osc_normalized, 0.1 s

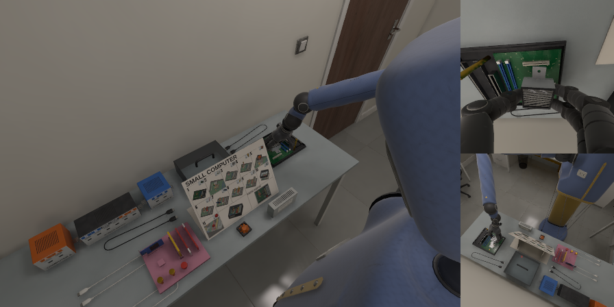R 717 -584 94, 39 -9 -92, 21 98 -1, 50, tips 0 -36 176, 15 36 178, -15 36 178. Base. Camera 135 196 1065, 52 -42 -74, -65 -76 -3

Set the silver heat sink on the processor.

[0.099, -0.019, -0.016, 0.000, -0.014, 0.058, 0.54, 0.000, 0.000, 0.000, 0.000, 0.000, 0.000, 0.000, 0.000, 0.000, 0.000, 0.000, 0.000]
